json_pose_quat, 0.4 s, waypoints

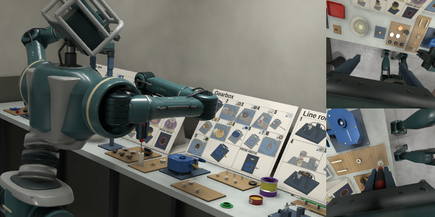R 348 21 923, -1 1 -100, -100 -2 0, 20. L 330 276 1131, 0 0 -100, 0 -100 0, 110. Base. Camera -811 -1435 1416, 64 74 -20, 76 -64 5
{"right": {"position": [0.348, 0.021, 0.923], "rotation": [0.002, -0.714, 0.700, 0.005], "gripper": 0.020}, "left": {"position": [0.330, 0.276, 1.131], "rotation": [0.000, 1.000, 0.000, 0.000], "gripper": 0.110}, "base": [0.000, 0.000, 0.000]}

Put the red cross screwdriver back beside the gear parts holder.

{"right": {"position": [0.348, 0.021, 0.894], "gripper": 0.000}}
